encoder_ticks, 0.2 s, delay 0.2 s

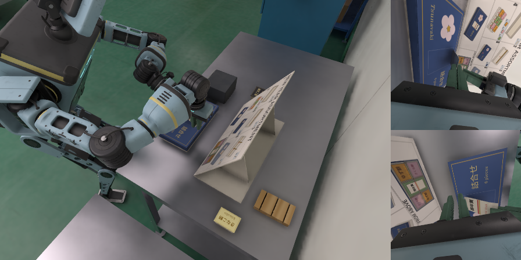R joints 122 30 -81 79 -91 98 -12, 601 -184 945, 2 1 -100, -88 48 -1, 12. L joints 98 11 -75 110 19 -77 150, 550 -98 946, 75 -43 -50, 42 -27 87, 0. Torso joints 358. Base. Camera 622 -759 1677, -3 60 -80, 100 4 0
3436,2394,1127,2948,1013,3168,1906,12,3162,2175,1200,3302,2269,1167,3757,0,358,0,0,2048

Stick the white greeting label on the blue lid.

3436,2394,1127,2948,1013,3168,1906,12,3157,2177,1196,3306,2257,1168,3758,0,358,0,0,2048
